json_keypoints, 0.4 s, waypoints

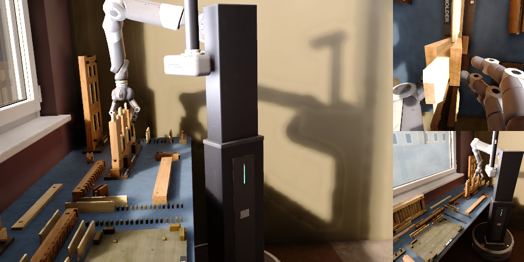R 547 196 177, -4 -1 -100, 53 85 -3, 26, tips 0 -39 176, 30 32 178, 0 10 178, -30 32 179. Base. Camera -1325 981 529, 82 -53 -21, -55 -83 -4
{"arm": {"points": [551.8, 197.3, 297.3, 534.8, 176.2, 178.2, 558.8, 215.1, 176.6], "thumb": [0.0, -38.7, 176.0], "index": [30.3, 31.7, 178.1], "middle": [0.0, 10.4, 178.1], "ring": [-30.3, 31.6, 178.5]}, "base": [0.0, 0.0, 0.000]}

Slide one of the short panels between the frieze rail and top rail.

{"arm": {"points": [551.9, 197.1, 434.7, 534.7, 176.0, 315.6, 558.8, 214.7, 314.0], "thumb": [0.0, -38.6, 176.1], "index": [30.3, 31.8, 178.1], "middle": [0.0, 11.1, 178.7], "ring": [-30.3, 31.7, 178.5]}}
